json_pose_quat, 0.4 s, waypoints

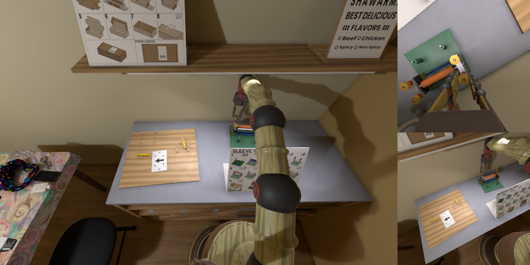R 839 111 172, 0 1 -100, 29 96 1, 27. Base. Camera 54 210 932, 60 14 -79, 22 -98 0
{"arm": {"position": [0.839, 0.111, 0.172], "rotation": [0.000, 0.146, 0.989, 0.003], "gripper": 0.027}, "base": [0.000, 0.000, 0.000]}

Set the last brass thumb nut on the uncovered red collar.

{"arm": {"position": [0.845, 0.110, 0.154], "rotation": [0.001, 0.146, 0.989, 0.004], "gripper": 0.000}}
